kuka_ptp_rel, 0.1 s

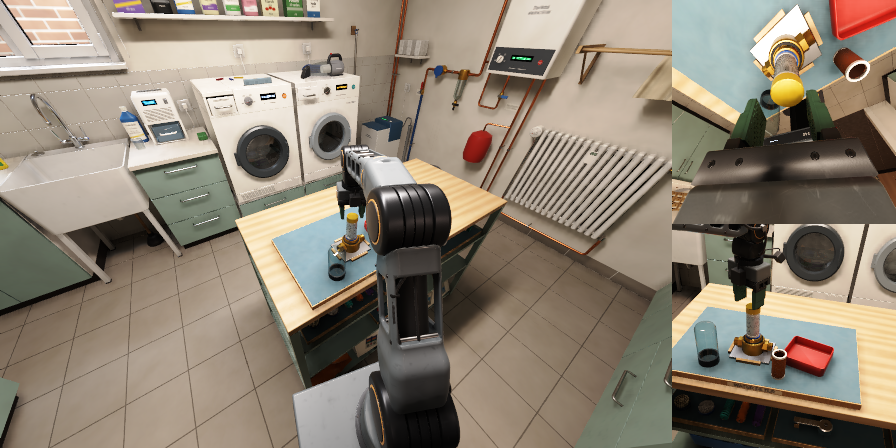R joints 10 26 80 0 74 2, 555 -89 203, 0 0 -100, -21 -98 0, 52. Torso joints 470. Camera 21 140 656, 72 -23 -66, -31 -95 0

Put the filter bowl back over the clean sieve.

PTP_REL {A1 -1.24, A2 -2.90, A3 4.10, A4 0.02, A5 -1.23, A6 -8.41}
GRIP(70.1)
